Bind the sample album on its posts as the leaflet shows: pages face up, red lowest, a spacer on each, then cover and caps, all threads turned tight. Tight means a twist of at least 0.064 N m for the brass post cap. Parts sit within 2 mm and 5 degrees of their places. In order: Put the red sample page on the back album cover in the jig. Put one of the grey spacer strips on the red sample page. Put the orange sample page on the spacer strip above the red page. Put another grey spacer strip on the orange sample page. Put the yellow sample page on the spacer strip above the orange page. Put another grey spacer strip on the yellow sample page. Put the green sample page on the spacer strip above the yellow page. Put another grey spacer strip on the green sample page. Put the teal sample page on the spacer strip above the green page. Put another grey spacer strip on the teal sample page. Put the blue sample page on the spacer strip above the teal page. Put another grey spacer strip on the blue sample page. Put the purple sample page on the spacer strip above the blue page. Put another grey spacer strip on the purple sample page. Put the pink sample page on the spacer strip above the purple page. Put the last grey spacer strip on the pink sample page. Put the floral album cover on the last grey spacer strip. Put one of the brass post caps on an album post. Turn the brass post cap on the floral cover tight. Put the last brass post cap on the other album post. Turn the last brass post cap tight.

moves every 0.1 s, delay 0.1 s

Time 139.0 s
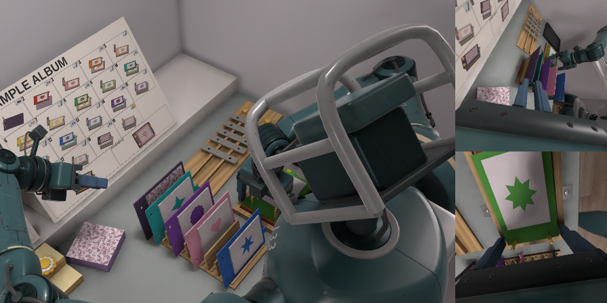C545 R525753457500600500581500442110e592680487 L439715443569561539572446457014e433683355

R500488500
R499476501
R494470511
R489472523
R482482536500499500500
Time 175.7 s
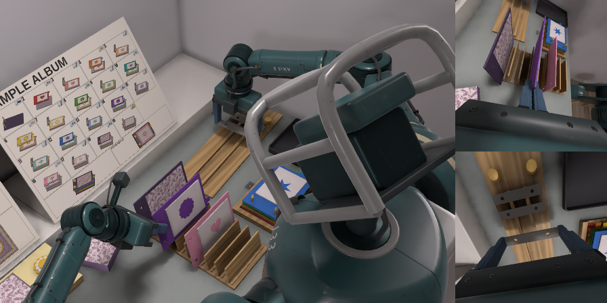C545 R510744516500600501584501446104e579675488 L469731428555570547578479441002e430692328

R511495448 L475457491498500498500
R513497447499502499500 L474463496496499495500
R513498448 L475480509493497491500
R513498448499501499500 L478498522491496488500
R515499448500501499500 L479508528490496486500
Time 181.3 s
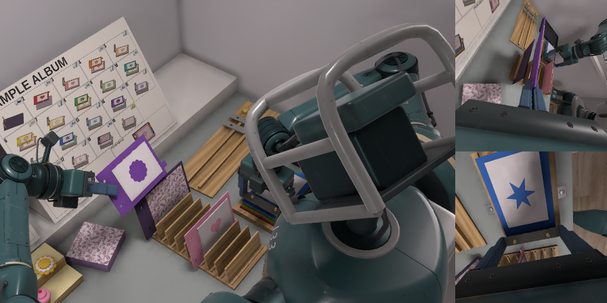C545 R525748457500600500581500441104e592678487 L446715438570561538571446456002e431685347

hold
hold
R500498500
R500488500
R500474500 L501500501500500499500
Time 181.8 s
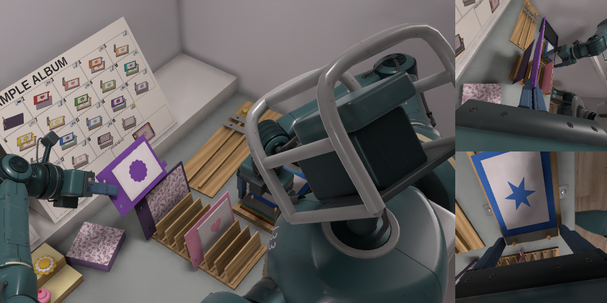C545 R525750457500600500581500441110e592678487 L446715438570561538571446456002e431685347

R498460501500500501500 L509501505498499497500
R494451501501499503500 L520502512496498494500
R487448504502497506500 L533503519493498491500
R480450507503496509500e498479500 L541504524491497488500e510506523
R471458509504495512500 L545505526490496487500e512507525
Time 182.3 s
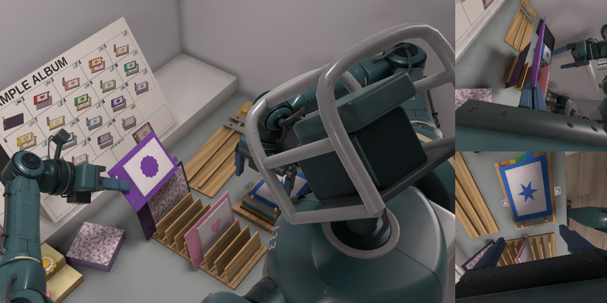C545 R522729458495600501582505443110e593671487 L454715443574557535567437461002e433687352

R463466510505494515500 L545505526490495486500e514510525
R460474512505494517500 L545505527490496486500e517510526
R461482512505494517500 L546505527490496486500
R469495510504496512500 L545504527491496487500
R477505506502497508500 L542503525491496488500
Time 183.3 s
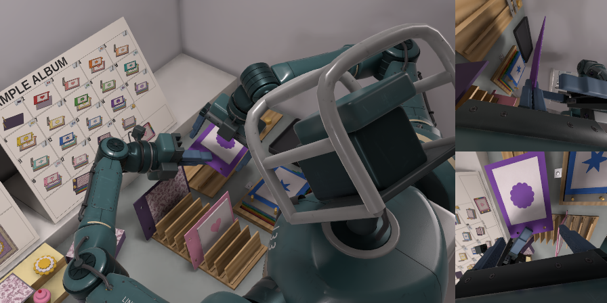C545 R497713465462592509581538456110e588667487 L494719466589534531538408492002e450696375

hold
hold
R497506501
R495511501
R494514501500500499500
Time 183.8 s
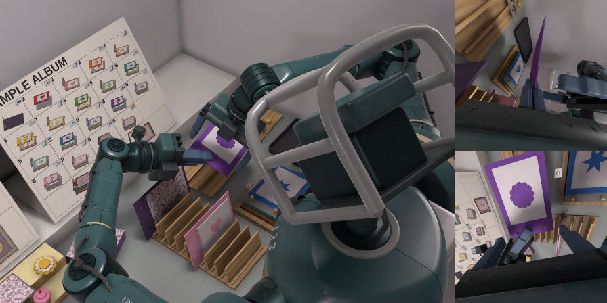C545 R496715465462592509581538456110e587668487 L494719466589534531538408492002e450696375

R494514501
R494513501
R496510501
R498505500
hold
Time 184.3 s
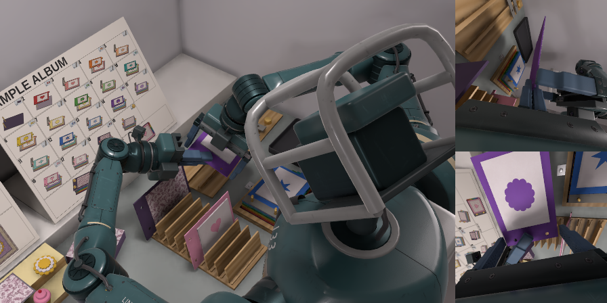C545 R494721466463592509582537456110e585670488 L493719466589534531538408492002e450696375

hold
R500500500500499500486
hold
hold
hold
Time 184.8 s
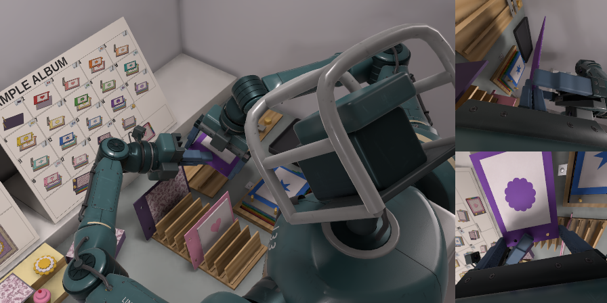C545 R494721466462592508582537456105e585670488 L494719466589534531538408492002e450696375

L500500500500500500512
hold
hold
hold
L498499499
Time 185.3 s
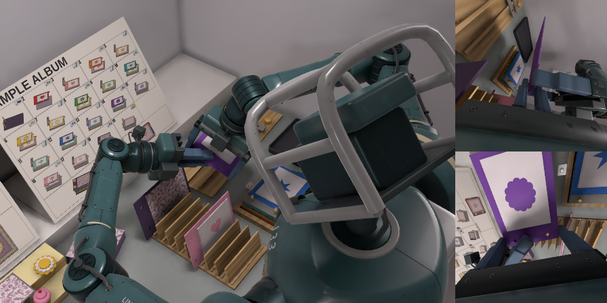C545 R494722466463592508582537456104e585670488 L494719466589534531538408492014e450696375

L490496496
L480493493e492494493
L469490487502500502500e486491488
R501500500500501500500 L462490481503501504500e482488483
R508502498499502497500 L464492475506503508500
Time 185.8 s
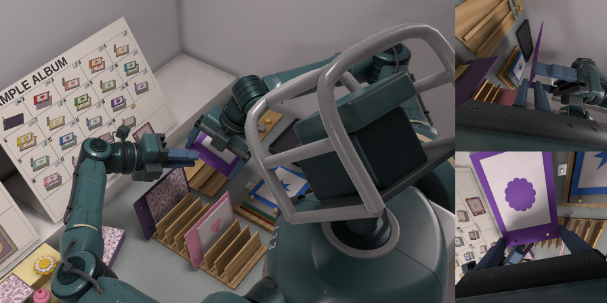C545 R494721466462592508582537456104e585670488 L483716462588535532540409490014e447694372

R517505495498502494500 L469498472509504512500
R527512492497503490500 L471500471511504514500
R536520490496505487500 L471500471511504514500
R541525488496506485500 L471500472510505514500
R542526488496506485500e509503499 L472500472510505514500e486491470
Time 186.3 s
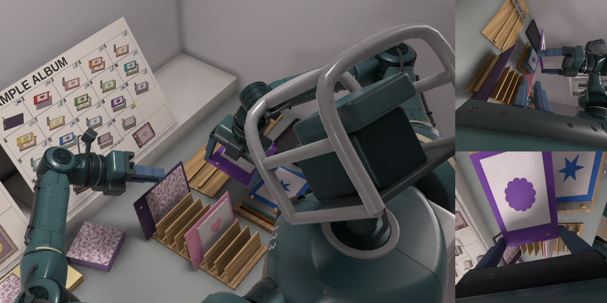C545 R509729461481598505583519448104e589672487 L465715446580550533559425470014e435690354

R539526489496506486500e508503499 L472500472510504514500e487491469
R534526490496505487500 L473500473509504513500e490493470
R524523493497503491500 L479500480507503510500e493494478
R513518496499502495500 L486500487505502507500e496497485
R505510498 L493500493
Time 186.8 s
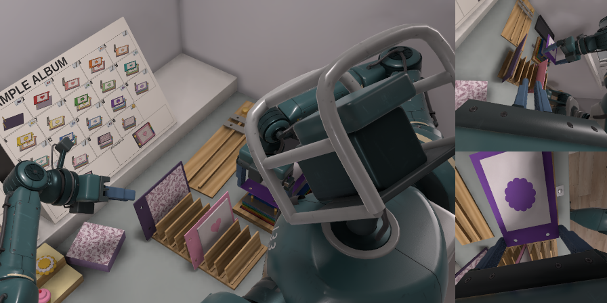C545 R524741457499600500581501441104e592674487 L454715434571560537570443457014e430686342

L497500497501501501500
hold
hold
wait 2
R500504501
R500509502500499500500
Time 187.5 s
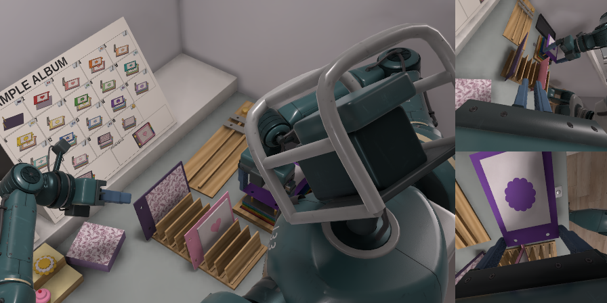C545 R525742457500600500581500441104e592675487 L452715433570561537571445455014e430686340

R500510501
R500508500
R500507500
R501508500
hold
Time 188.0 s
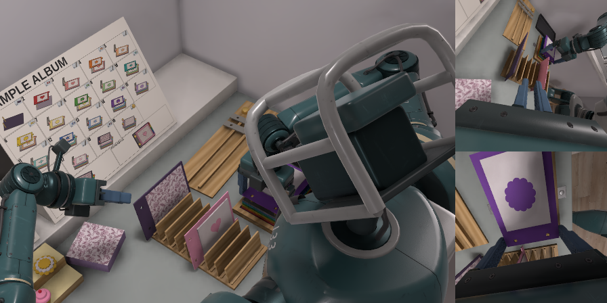C545 R525747457500600500581500442104e592677487 L452715433570561537571445455014e430686340

R500502500
hold
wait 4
R500502501
R500504501500500500510
R500503500
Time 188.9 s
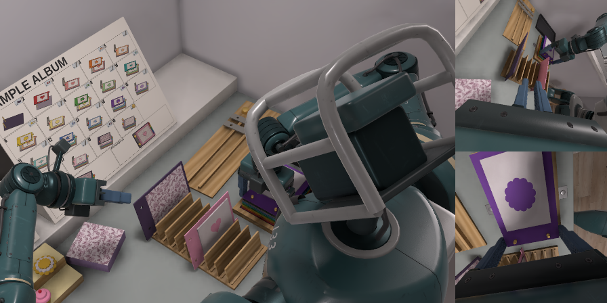C545 R525749457500600500581500442104e592677487 L452715433570560537571445455014e430686340

hold
hold
R500498500
R500488500
R500477503
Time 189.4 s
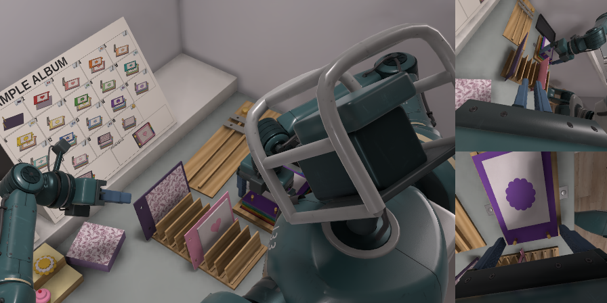C545 R525749457501600500581500442110e592678487 L452715433570560537571445455014e430686340

R496477520
R491485538500499500500
R488493550
R488498554500499500500
R488500555
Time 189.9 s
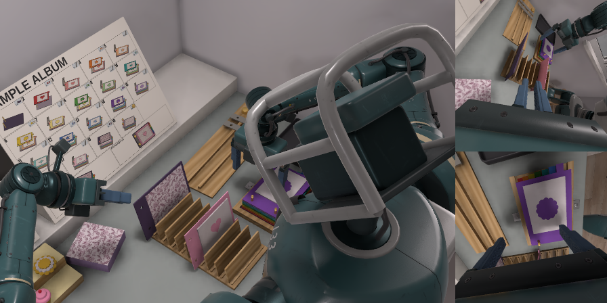C545 R521740474500600500582500442110e594674487 L452715433570560537571445455014e430686340

R488501555500499501500
R489502555501499501500e487496502
R490502555501498500500e483496502 L501500499
R491502556e482501501 L507504493502501503500
R493504556500499500500 L514508485505502506500
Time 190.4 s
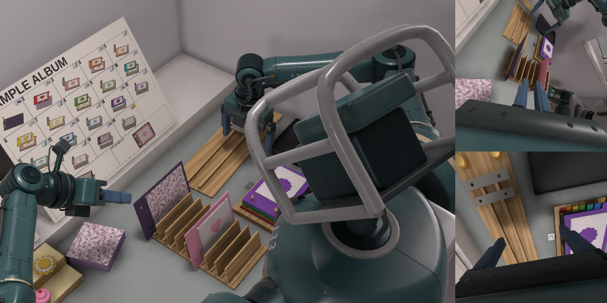C545 R515741504500600500583499445110e589673487 L453715433570561538571446455014e430686340

R496508554501498501500 L522514476507503509500
R497511550501498501500 L528518470509503512500
R498516535 L532519469510503513500
R499518520 L533521473509504512500
R499513508 L532524483507504509500
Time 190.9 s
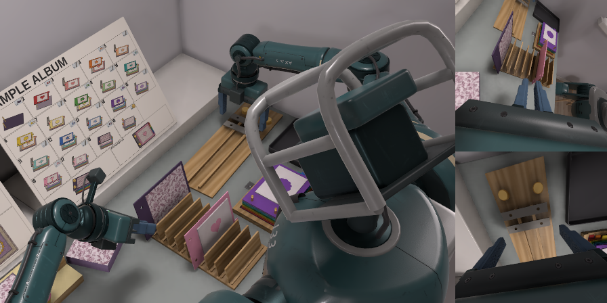C545 R514747528500600499584500446110e576677487 L467723419559568544577469445014e429689322

L529526495505502506500e501506495
L523523503503501503500e501508506
L516516506501501502500
L508509505
R500500500
